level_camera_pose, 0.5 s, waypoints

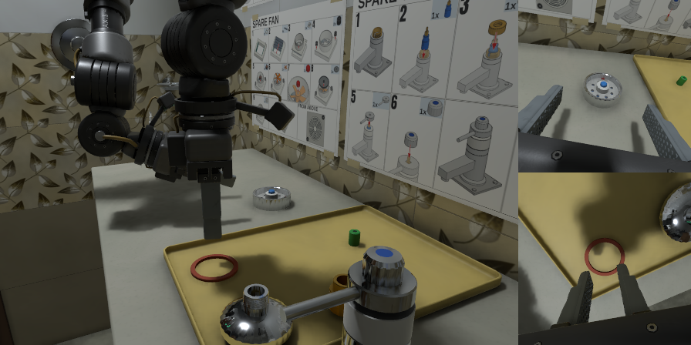R -60 193 413, 0 100 0, 15 0 -99, 30. L -64 193 627, 91 38 18, 19 0 -98, 96. Camera 264, 0 30 95, 100 1 0
R485548353500600500515500401030 L484548407591538518519500402096

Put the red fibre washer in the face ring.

R485562353501600500515500401018
